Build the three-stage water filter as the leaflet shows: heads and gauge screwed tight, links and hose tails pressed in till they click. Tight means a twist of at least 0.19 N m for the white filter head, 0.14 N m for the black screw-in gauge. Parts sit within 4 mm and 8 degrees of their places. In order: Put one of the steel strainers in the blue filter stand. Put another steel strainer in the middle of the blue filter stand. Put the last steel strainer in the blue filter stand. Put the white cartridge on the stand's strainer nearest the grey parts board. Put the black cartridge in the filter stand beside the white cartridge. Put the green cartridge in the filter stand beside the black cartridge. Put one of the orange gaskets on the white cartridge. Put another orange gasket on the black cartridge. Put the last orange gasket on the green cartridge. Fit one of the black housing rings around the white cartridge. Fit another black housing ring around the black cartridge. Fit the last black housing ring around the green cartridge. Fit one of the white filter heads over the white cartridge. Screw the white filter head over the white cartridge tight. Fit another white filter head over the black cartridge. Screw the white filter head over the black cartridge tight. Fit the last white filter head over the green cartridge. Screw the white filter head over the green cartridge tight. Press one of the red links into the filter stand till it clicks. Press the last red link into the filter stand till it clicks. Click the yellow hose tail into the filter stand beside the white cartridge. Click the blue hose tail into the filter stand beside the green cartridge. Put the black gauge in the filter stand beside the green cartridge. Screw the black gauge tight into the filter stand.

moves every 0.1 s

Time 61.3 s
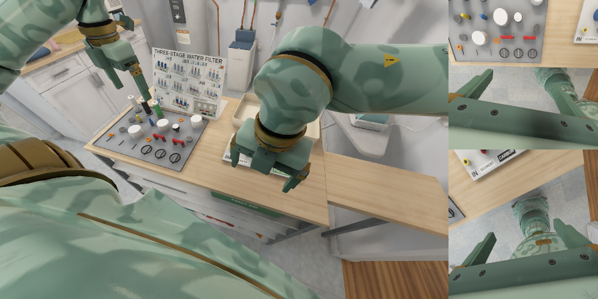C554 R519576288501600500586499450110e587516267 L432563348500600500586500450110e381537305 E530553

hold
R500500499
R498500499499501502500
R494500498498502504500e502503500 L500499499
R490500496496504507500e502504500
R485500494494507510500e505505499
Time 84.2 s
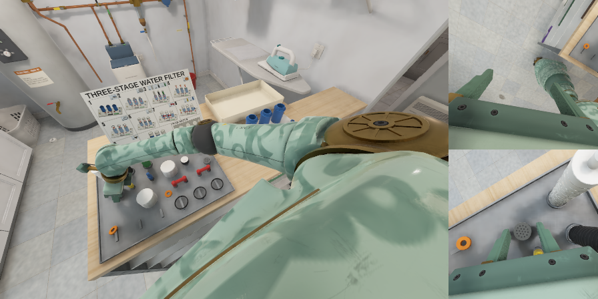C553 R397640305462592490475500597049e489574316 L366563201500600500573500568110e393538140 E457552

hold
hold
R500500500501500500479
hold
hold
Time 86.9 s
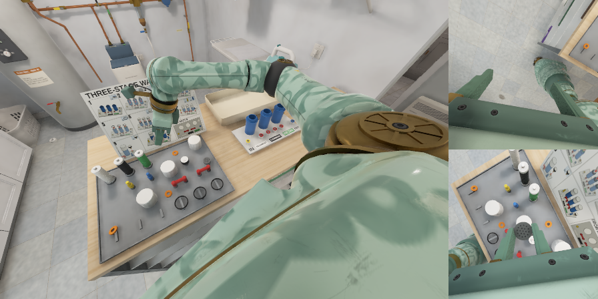C553 R446594334462592491475499597032e536551349 L366563201500600500573500568110e393538140 E457552

R548495529
R549496529
R549497529
R548499530501500499500
R548501530
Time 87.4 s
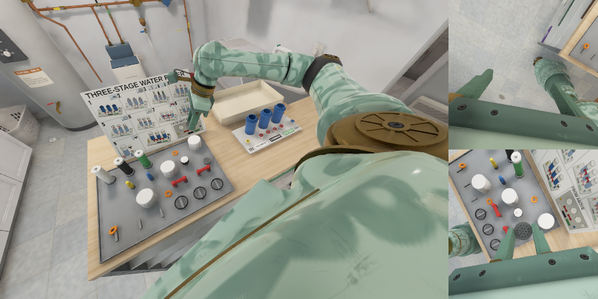C553 R471593349462592491474499597032e562548347 L366563201500600500573500568110e393538140 E457552

R549501529
R549502529
R548503529
R547505529
R547505529
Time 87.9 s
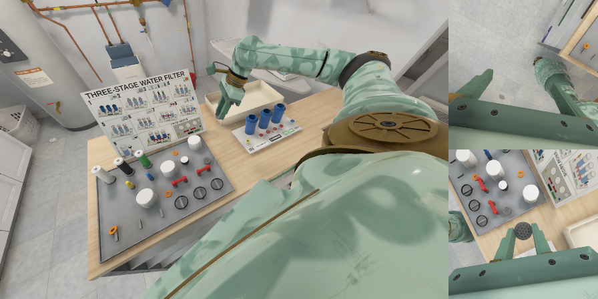C553 R497594365462592490474500597032e582544339 L366563201500600500573500568110e393538140 E457552

R547506529
R548507529
R548508529
R547509529
R546511529
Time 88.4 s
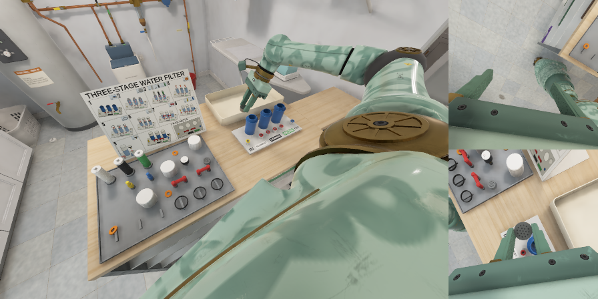C553 R522598380462592490474500597032e591540333 L366563201500600500573500568110e393538140 E457552

R546512528
R547512528
R546514528
R544516527
R536519522
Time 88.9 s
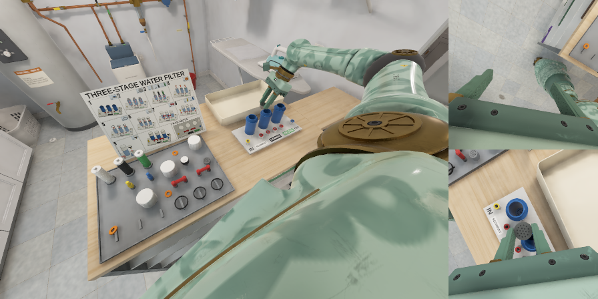C553 R546606394461592490474500597032e591541333 L366563201500600500573500568110e393538140 E457552

R527518517
R515511509
R505504503
hold
hold
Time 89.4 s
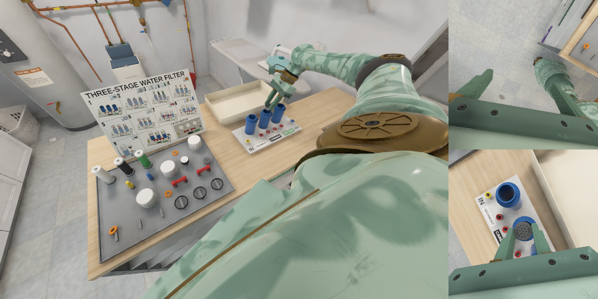C553 R552610397462592490474500597032e589543334 L366563201500600500573500568110e393538140 E457552

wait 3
R499499499
hold
R500499500
hold
hold
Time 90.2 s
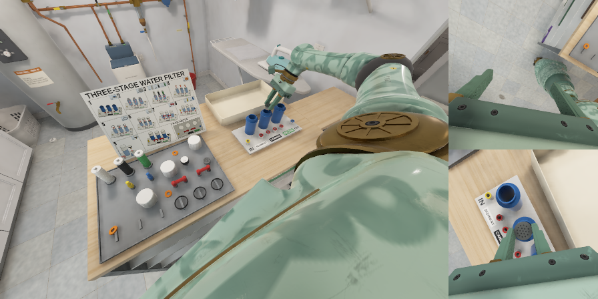C553 R551610397462592490474500597032e589543334 L366563201500600500573500568110e393537140 E457552

R500505500499500500500
R501510500498500500500
R501512500
R501510500
R501506500
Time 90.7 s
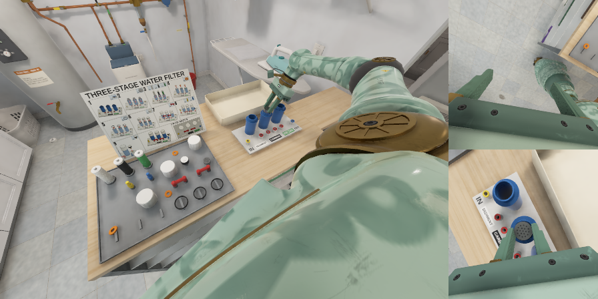C553 R551615397462592489474502597032e587545335 L366563201500600500573500568110e393538140 E457552

hold
hold
hold
R500500500500500500512
hold
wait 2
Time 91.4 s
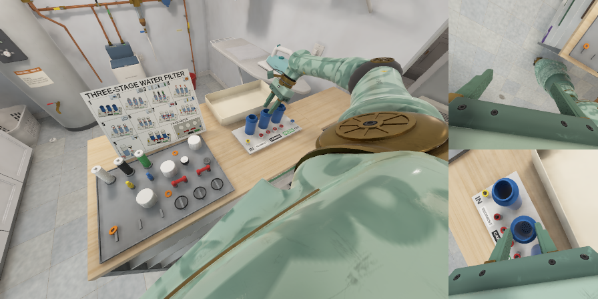C553 R552615398462592489474501597044e587545336 L366563201500600500573500568110e393538140 E457552

hold
hold
hold
R490491492500504500500
R479484484501508499500
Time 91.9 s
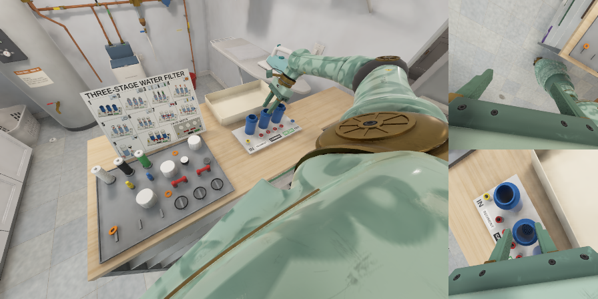C553 R549613395462592490478501598044e588544334 L366563201500600500573500568110e393537139 E457552

R471484478501512497500
R466489475500516496500
R463493473500518497500
R463495473500518497506
R463497472500518497500
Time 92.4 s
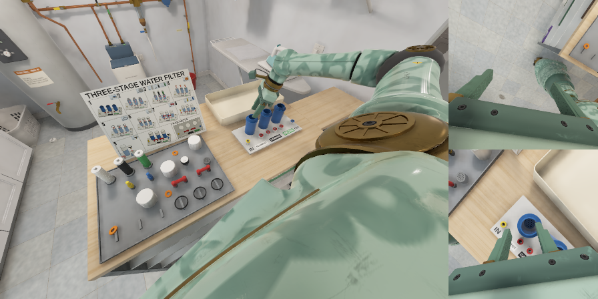C553 R533609384467594501505501600046e595538329 L366563201500600500573500568110e393537140 E457552

R463499472499518496500
R463501472498518496500
R463502472498518497500
R464504472498518497500
R465505472498518496500
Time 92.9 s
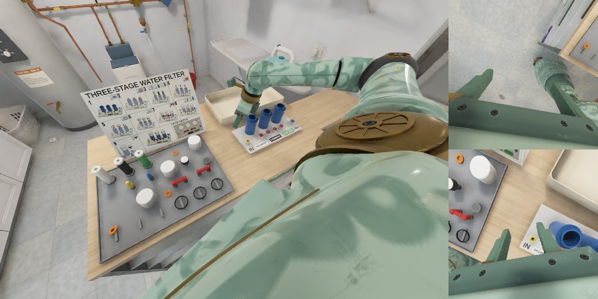C553 R511610368477597510540501592050e590542334 L366563201500600500573500568110e393537140 E457552

R464507472498518496500
R464509472498518497500
R465511472497519497500e464518517
R466514472496519497500e461517516
R466516473497518497500e459520513
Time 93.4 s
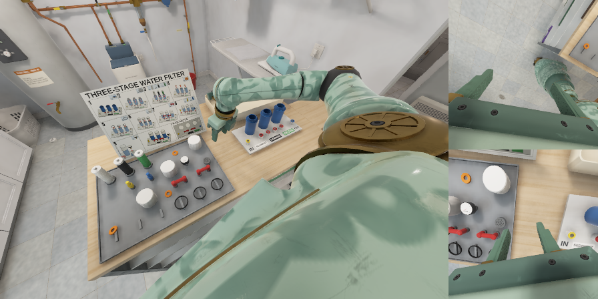C553 R492616354487598512568500574050e573552342 L366563201500600500573500568110e393537140 E457552

R468520473496518497500
R471526476496518497500
R475531480496517498500
R483532485497513498500
R491528492498509499500
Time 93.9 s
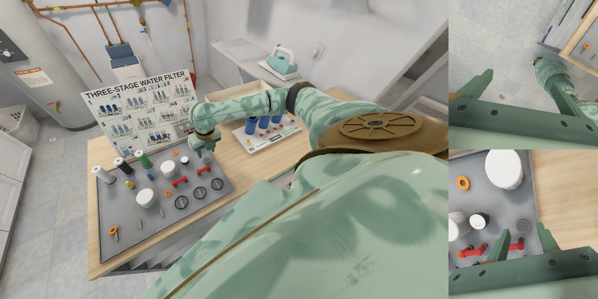C553 R480631344495600509585499552050e554564345 L366563201500600500573500568110e393537140 E457552

R497517496
R500506499
hold
hold
R501506498
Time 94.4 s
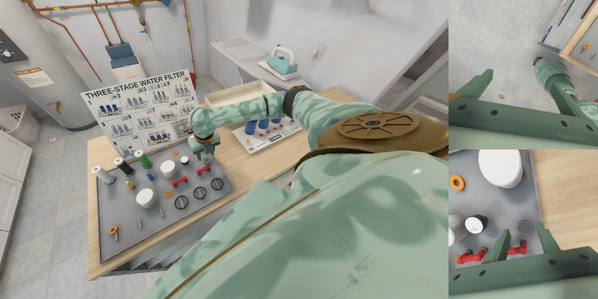C553 R479634343495600509587500550050e553566344 L366563201500600500573500568110e393538140 E457552

R502513496
R502515496
R502513498
R501510499
R501507500
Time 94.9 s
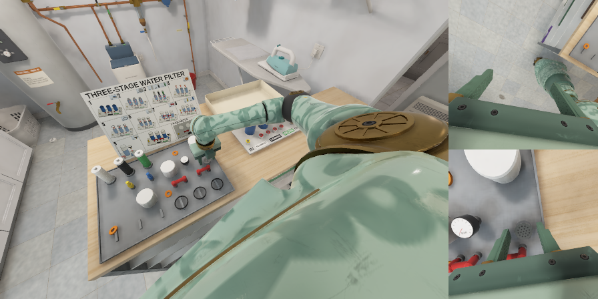C553 R480641342495600508587500550050e553570343 L366563201500600500573500568110e393538140 E457552

hold
R500501500
hold
R500500500500500500479
hold
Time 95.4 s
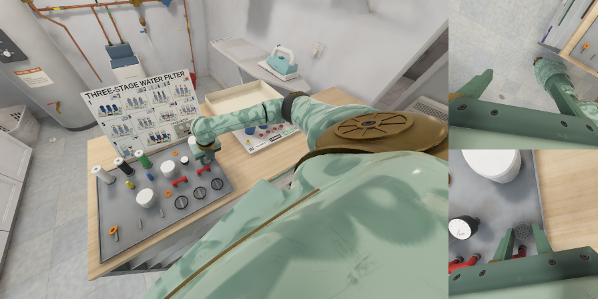C553 R480641342495600508586500550032e553570342 L366563201500600500573500568110e393538140 E457552

hold
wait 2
R500499500501500500495
hold
R500499500500500500500
hold
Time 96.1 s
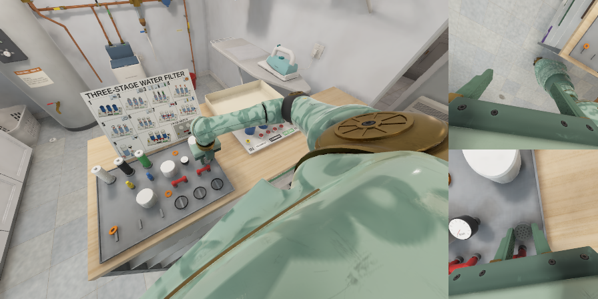C553 R480641342495599509586500550032e553570342 L366563201500600500573500568110e393538140 E457552

hold
R501496500
R502490500
R505479502500501500500
R510468506
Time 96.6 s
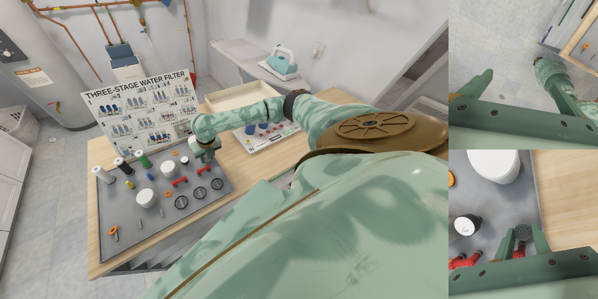C553 R481637342495599509587500550032e554568343 L366563201500600500573500568110e393538140 E457552

R519463513500502500500
R528463519500503500500
R535467523500503500500
R538470525500503499500
R540475527500503499500
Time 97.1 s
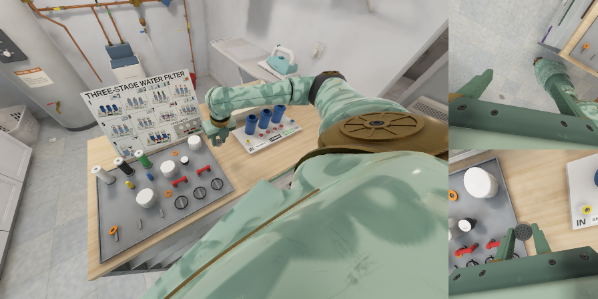C553 R495619352495599509589500545032e570555343 L366563201500600500573500568110e393538140 E457552

R540478528500504499500
R541480528500504499500
R542482529500503500500
R543484529500503500500
R543486530500504500500
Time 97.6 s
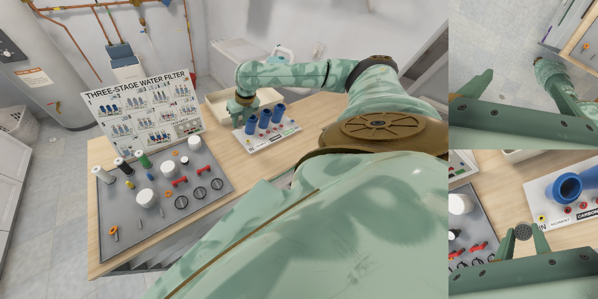C553 R517609367495599509592500540032e586544336 L366563201500600500573500568110e393538140 E457552

R542488530500504499500
R542489530500503499500
R543490531500503499500
R544492531501504500500
R543494531501504500500
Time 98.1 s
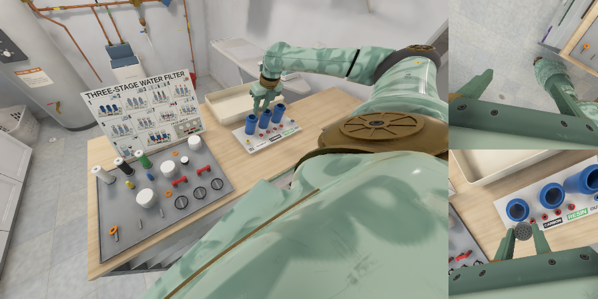C553 R537604381496600509594500534032e595537330 L366563201500600500573500568110e393538140 E457552

R543495532501503499500
R542498532500503499500
R542501533500504500500
R541507533501504500500
R538512532501503499500
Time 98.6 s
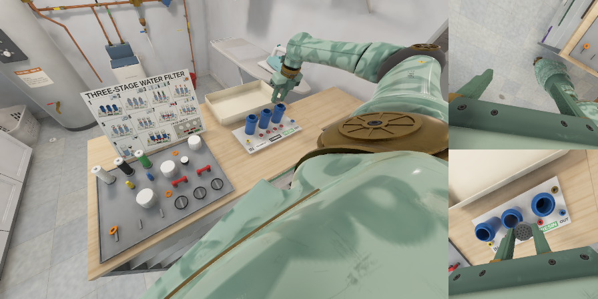C553 R562603400496600509596501528032e594538330 L366563201500600500573500568110e393538140 E457552

R528518527501502499500
R516520520
R507514510501501499500
R502506503
hold
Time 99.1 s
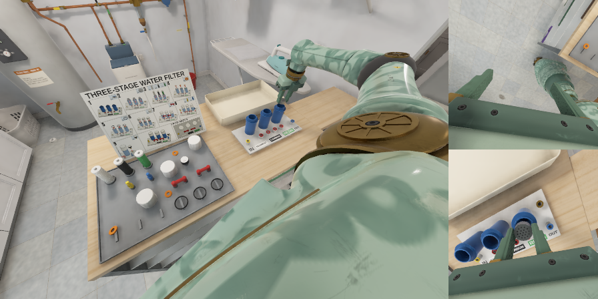C553 R571610408498599510597500526032e590542334 L366563201500600500573500568110e393538140 E457552

hold
R499506499499500500500
R500511499
R500513500
R500511500
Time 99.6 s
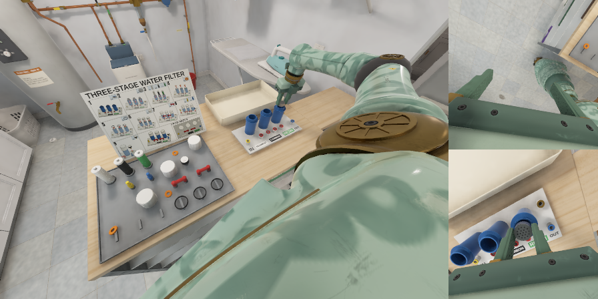C553 R571614408498600509597500526032e589544335 L366563201500600500573500568110e393538140 E457552

hold
R500501499
hold
hold
R500500500499500501512
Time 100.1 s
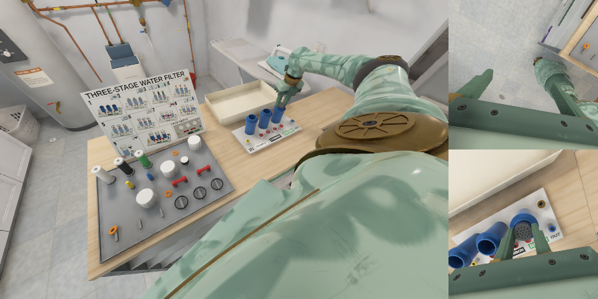C553 R571616408498600509597500526032e588544335 L366563201500600500573500568110e393538140 E457552

hold
R500499500500500500500
hold
hold
hold
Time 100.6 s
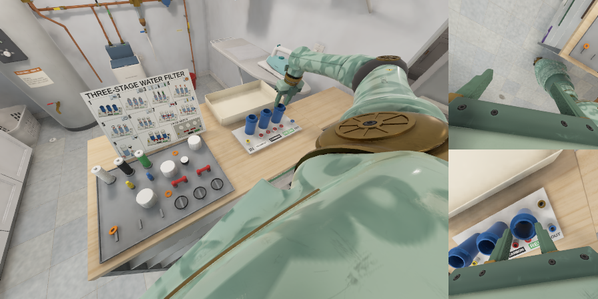C553 R571616408497600509597500525044e588544335 L366563201500600500573500568110e393538140 E457552

R488489494501499500500
R475479488502498500500
R462477482503495501500
R454482478504493502500
R449488476505491502500
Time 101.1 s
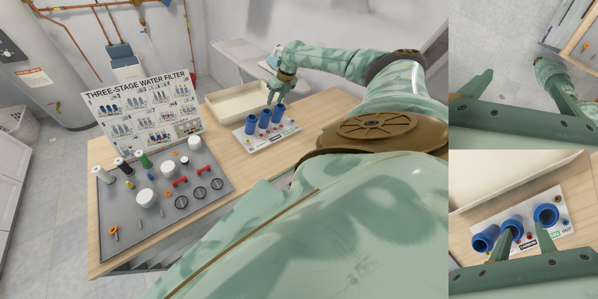C553 R556608402496599513595500532044e592540332 L366563201500600500573500568110e393538140 E457552

R448491476505491503500
R448493475505491503500
R447494475505491503500
R447495475505491503500
R447495475505491504506
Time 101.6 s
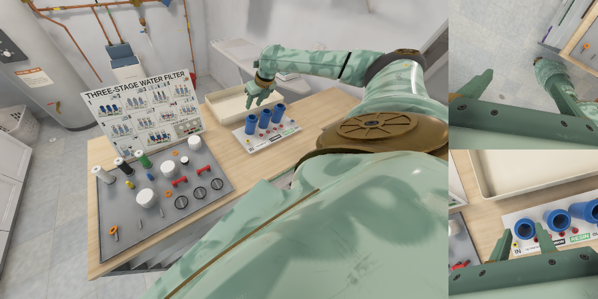C553 R529604389489597522588500547044e591541333 L366563201500600500573500568110e393537140 E457552

R448496475504491504500e487507510
R448497475504491504500e483507512
R447497476505491504500
R448498475505491503500
R448498475504492504500
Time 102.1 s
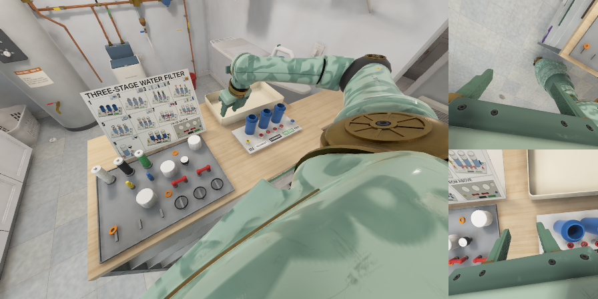C553 R501603376479594528580500560050e581546339 L366563201500600500573500568110e393537140 E457552

R448498475504492504500
R448499475504491504500
R448499474504491505500
R448499475504491505500
R448499475504491505500
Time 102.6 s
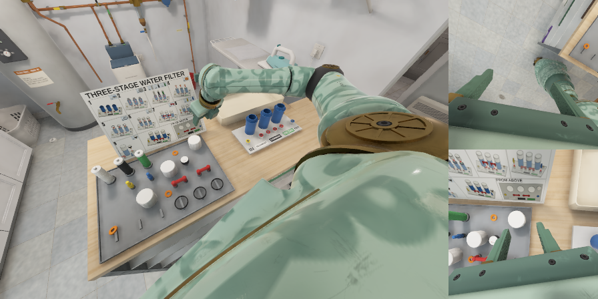C553 R473602364468590531569500572050e563554346 L366563201500600500573500568110e393537140 E457552

R447500475504491505500
R448500475504492505500
R448500474504492505500
R448501474503491505500
R448501474503491506500
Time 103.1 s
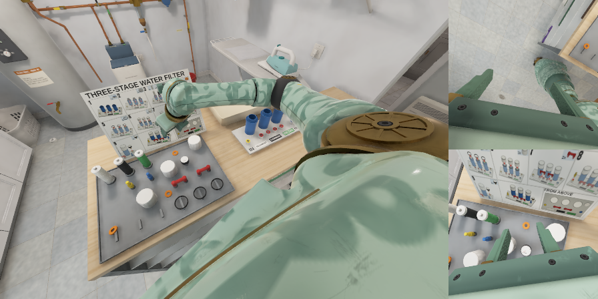C553 R445603350456585530557500582050e540561347 L366563201500600500573500568110e393537140 E457552

R448501475503491506500
R448502474503491506500
R449503474503492506500
R449503474503492506500e460507485
R448503475503491506500e460505483
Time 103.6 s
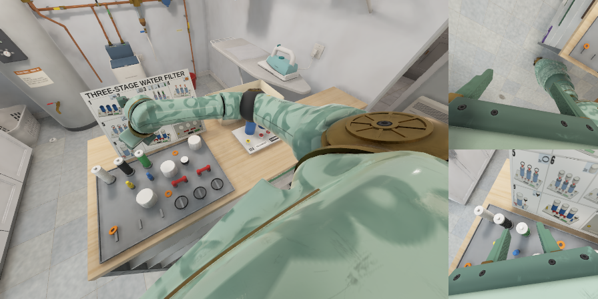C553 R417604337444578527543500590050e518567340 L366563201500600500573500568110e393537140 E457552

R448504475502491506500e461505481
R449506474502491506500e462505478
R449506474502491506500
R451507475502492506500
R459511479501495504500
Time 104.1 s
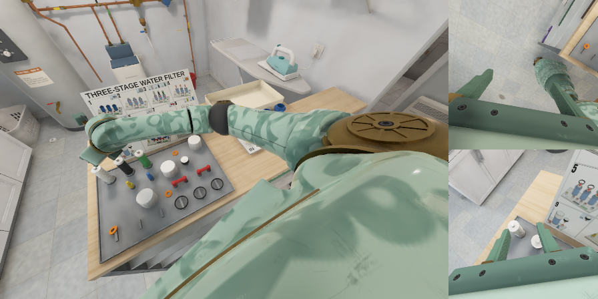C553 R389607324433571520528500596050e497569328 L366563201500600500573500568110e393537140 E457552

R469513484501497502500
R484509492
R496504498500500501500
hold
hold
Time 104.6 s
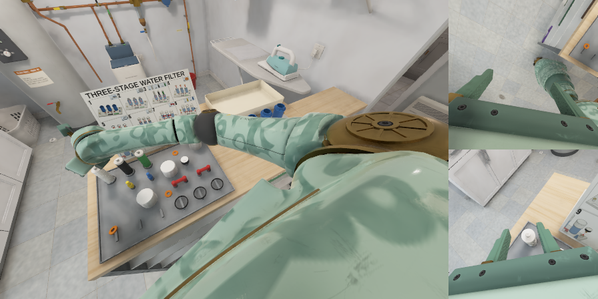C553 R381610319431570519526500597050e490570321 L366563201500600500573500568110e393537140 E457552

hold
hold
R501500501
hold
hold
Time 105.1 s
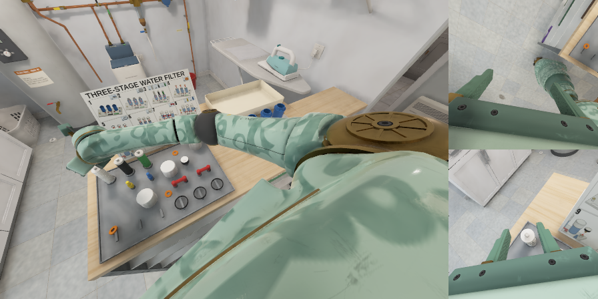C553 R381610319431570519526500597050e490570321 L366563201500600500573500568110e393537140 E457552

hold
R501510501
R501520502
R501523502
R500520501
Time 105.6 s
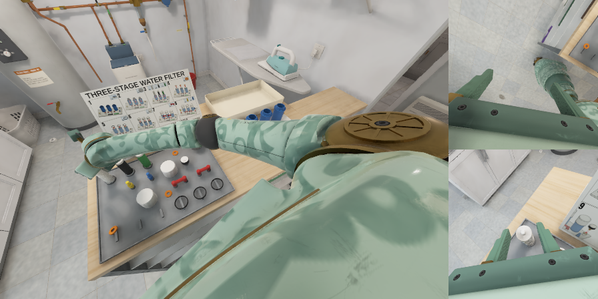C553 R381618320431570519526500597050e491572320 L366563201500600500573500568110e393538140 E457552

R500515499
R501508499
R501503500
hold
hold
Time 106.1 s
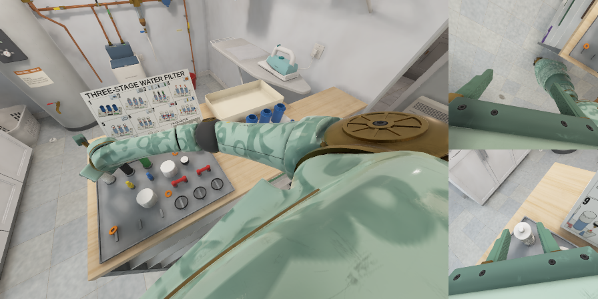C553 R381622320431570519526500597050e490574318 L366563201500600500573500568110e393537140 E457552

R500500500500500500477
hold
hold
hold
hold
R501499500500500500494
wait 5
R500499499
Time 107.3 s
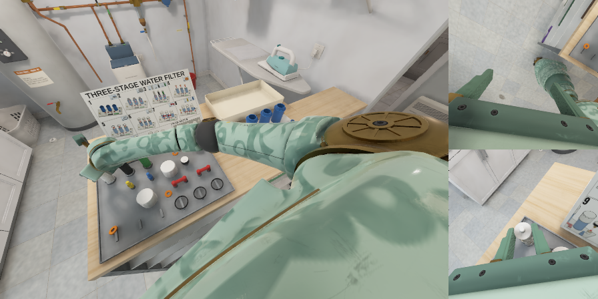C553 R381622320431570519526500597031e490574318 L366563201500600500573500568110e393537140 E457552

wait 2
R501499500
hold
R501497500
R501489500
R501478500e500489508
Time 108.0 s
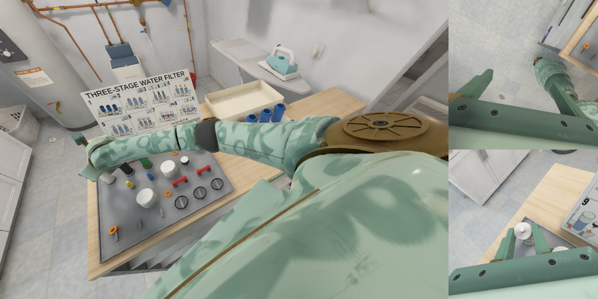C553 R381620320431570519526500597031e491574319 L366563201500600500573500568110e393538140 E457552

R502467500
R504460501500501500500
R509454504500504500500
R515450507500506500500
R522451510500507500500e511481520
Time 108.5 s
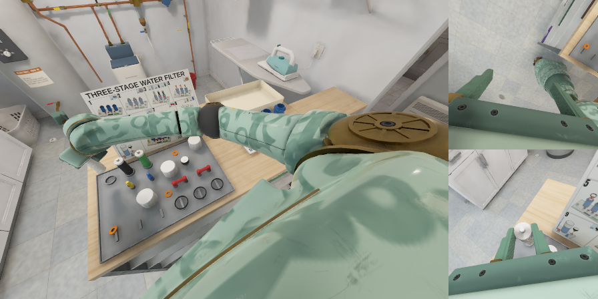C553 R385599322432569522531500595031e493566326 L366563201500600500573500568110e393538140 E457552

R529455512500507499500
R536461515500507499500
R541466517500507500500
R544472519500507500500
R547477520500507500500
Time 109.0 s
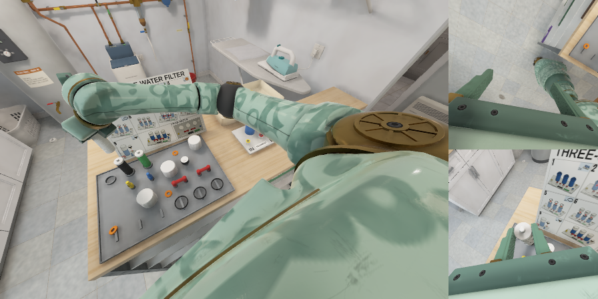C553 R404579329435569531542500591031e505559338 L366563201500600500573500568110e393538140 E457552

R549482520500508499500
R550486521500508499500
R550489522500507499500
R551493522500507500500e546491515
R552495522500507500500
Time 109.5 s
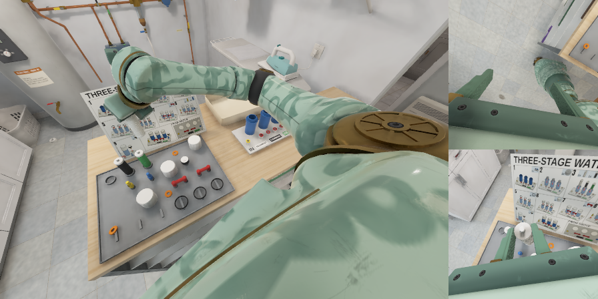C553 R430572340439569539554500584031e527555347 L366563201500600500573500568110e393538140 E457552

R552497523500507499500
R551499523500508499500
R551501523500508499500
R551502523500507500500
R552503524500507500500
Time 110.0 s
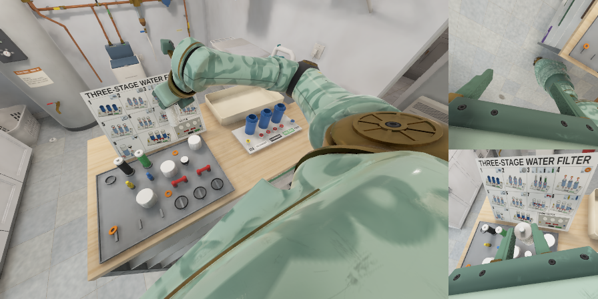C553 R457571352445569546564500577031e554552348 L366563201500600500573500568110e393537140 E457552

R552505524500507499500
R551506523500507499500
R550506523500507500500
R550507524500507500500
R549508524500507500500
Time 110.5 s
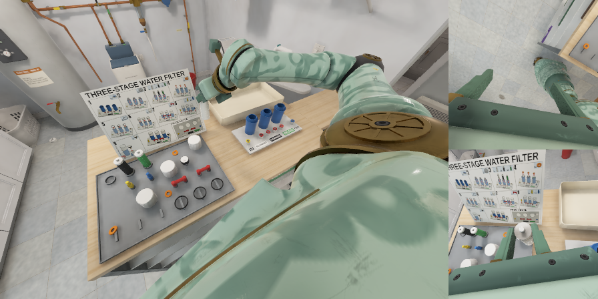C553 R484575364451569553573500568031e582544339 L366563201500600500573500568110e393537140 E457552

R549509523500507499500
R549510523500507499500
R549511524500508500500
R548513524500508500500
R548514523500507499500
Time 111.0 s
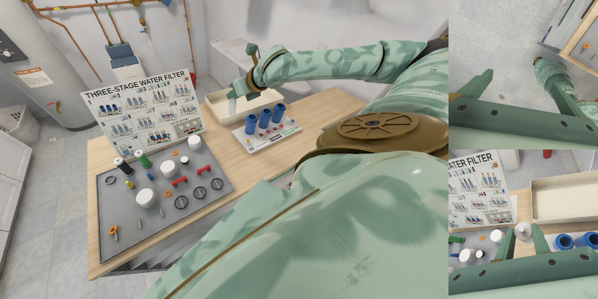C553 R509581376459570559582500557031e600531324 L366563201500600500573500568110e393537140 E457552

R548515524500507499500e517484477
R546517523500506500500
R538518519500504500500
R528518514500503500500
R515511508
